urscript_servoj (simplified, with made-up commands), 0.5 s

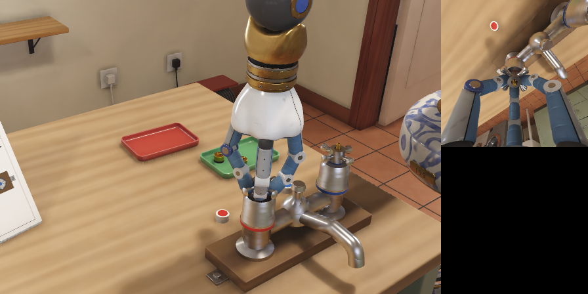R joints -11 41 -1 73 1 66 -107, 611 103 131, 0 0 -100, -46 89 0, 13, tips 0 -20 146, 16 10 146, -5 3 145. Torso joints 492. Camera 970 633 556, -42 -76 -50, -88 47 4
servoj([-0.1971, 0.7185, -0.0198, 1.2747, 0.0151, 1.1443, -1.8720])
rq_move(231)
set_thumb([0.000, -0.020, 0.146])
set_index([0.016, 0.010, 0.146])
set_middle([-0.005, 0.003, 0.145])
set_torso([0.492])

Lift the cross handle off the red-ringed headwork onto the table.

servoj([-0.1643, 0.6712, -0.0156, 1.2181, 0.0112, 1.2478, -1.8995])
rq_move(255)
set_thumb([0.000, -0.013, 0.144])
set_index([0.009, 0.005, 0.142])
set_middle([0.000, 0.000, 0.142])
